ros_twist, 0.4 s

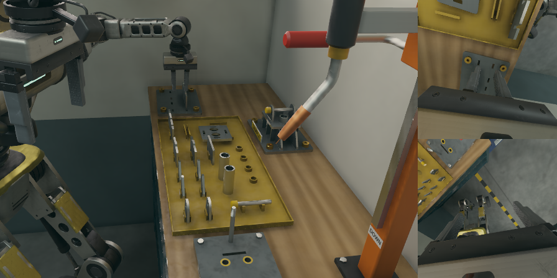R 349 -257 396, 0 0 -100, 0 -100 0, 110. L 254 544 107, 0 1 -100, -91 -42 -1, 30. Base. Camera 683 -681 653, -22 84 -50, 96 27 4

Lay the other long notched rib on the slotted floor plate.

right_twist: {linear: {x: 0.000, y: 0.000, z: 0.000}, angular: {x: 0.00, y: 0.00, z: 0.00}}
right_gripper: {position: 0.110}
left_twist: {linear: {x: 0.043, y: -0.273, z: 0.001}, angular: {x: 0.00, y: 0.01, z: 0.03}}
left_gripper: {position: 0.030}
cmd_vel: {linear: {x: 0.000, y: 0.000}, angular: {z: 0.000}}
